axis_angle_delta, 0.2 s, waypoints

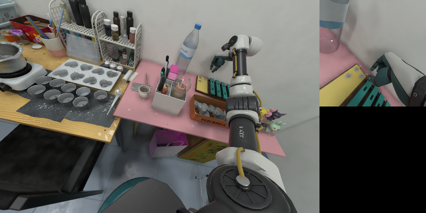R 480 -768 104, 0 0 -100, 86 -50 1, 5, tips 15 32 124, 16 61 125, 6 44 74, -10 40 66, -21 39 59. Base. Head -38 36. Camera 229 -59 430, 39 -49 -78, -57 -79 21

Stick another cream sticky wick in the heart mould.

position: 0.1 -0.2 -1.7; gripper: 0.5; thumb: 0.0 0.0 0.0; index: 0.0 0.1 0.0; middle: 0.0 0.0 0.0; ring: 0.0 0.0 0.0; little: 0.0 0.0 0.0
base: 0.0 0.0 0.0
